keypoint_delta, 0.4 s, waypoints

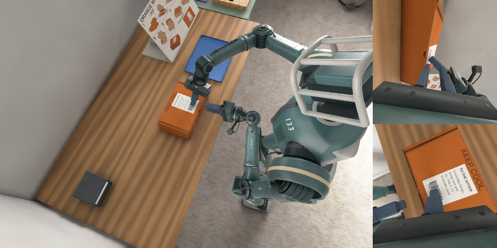R -30 1075 580, -26 88 -39, -84 -1 54, 0. L 40 1052 543, -90 20 38, -18 -98 8, 25. Base. Camera 1171, -5 91 40, 100 6 0

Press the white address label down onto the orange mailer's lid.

R498497500503500499502500499 L496495495499496500502506500 B500500500
